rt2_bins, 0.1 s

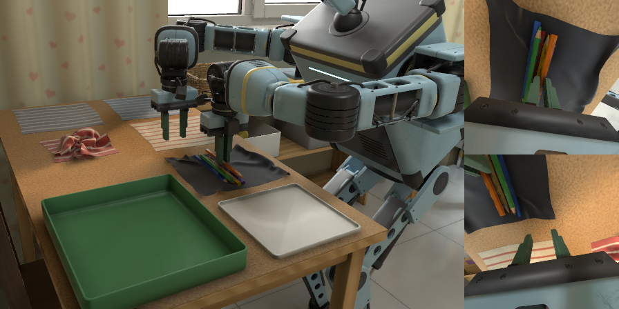R 534 -190 63, 1 2 -100, 100 -2 1, 38. L 465 -54 34, 0 1 -100, -100 1 0, 10. Base. Camera 1028 847 506, -50 -77 -40, -85 53 5

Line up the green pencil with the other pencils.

0 128 128 128 128 128 128 168 128 128 127 128 128 128 238 128 128 128
